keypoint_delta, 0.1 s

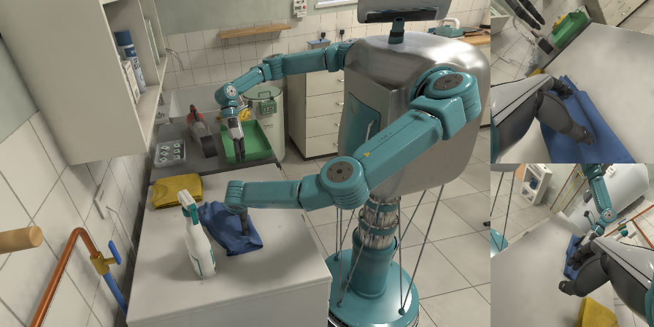R -77 553 943, 0 100 0, 13 0 -99, 36, tips 15 22 124, 21 72 125, 4 73 125. L -87 687 729, 0 100 1, 29 1 -96, 90, tips 15 6 125, 21 -99 125, 4 -99 125. Base. Camera 1555, -6 53 84, 99 10 0

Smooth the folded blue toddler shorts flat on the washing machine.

R500500500499500504500500495t500500500i500500500m500500500 L503502503503500494503500503t500500500i501500500m500500500
